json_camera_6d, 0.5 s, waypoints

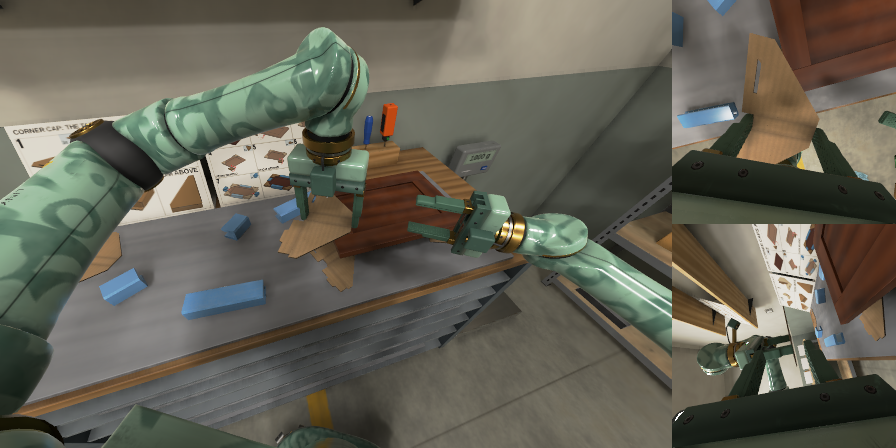R 150 -16 408, -95 -21 21, 0 71 70, 54. L -11 -15 401, -1 71 71, 98 15 -14, 82. Base. Head 12 45. Camera 494, 0 -71 -71
{"right": {"position": [0.150, -0.016, 0.408], "rotation": [0.299, -0.667, 0.682, -0.004, 0.714, 0.700], "gripper": 0.054}, "left": {"position": [-0.011, -0.015, 0.401], "rotation": [0.206, -0.690, 0.694, 0.979, 0.152, -0.138], "gripper": 0.082}, "base": [0.000, 0.000, 0.000], "head": [0.209, 0.787]}

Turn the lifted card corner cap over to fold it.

{"right": {"position": [0.121, -0.024, 0.415], "rotation": [0.308, -0.666, 0.680, -0.004, 0.714, 0.700], "gripper": 0.030}, "left": {"position": [0.019, -0.017, 0.392], "rotation": [0.304, -0.673, 0.674, 0.953, 0.215, -0.215], "gripper": 0.077}, "base": [0.000, 0.000, 0.000], "head": [0.207, 0.787]}
